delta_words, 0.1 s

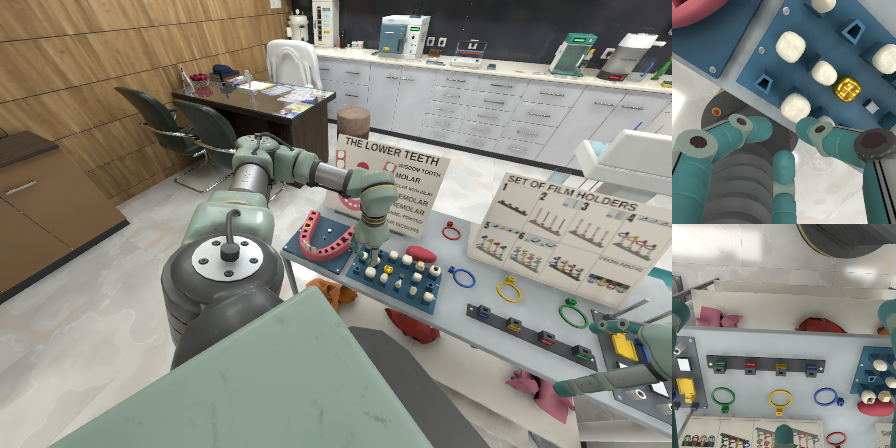R 405 391 59, 0 100 0, -58 0 81, 142, tips 0 -82 147, 71 41 147, -71 41 147. L 93 538 388, 1 100 -1, 79 0 62, 22, tips 0 19 146, 16 -9 147, -16 -9 146. Base. Head 54 46. Camera 647, 0 72 69, 100 0 0

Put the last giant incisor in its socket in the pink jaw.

R right 0 tipaway 0 L right 76 down 10 near 38 ccw 11 tipleft 1 open 1t500500500i500500500m499500500 B500500500
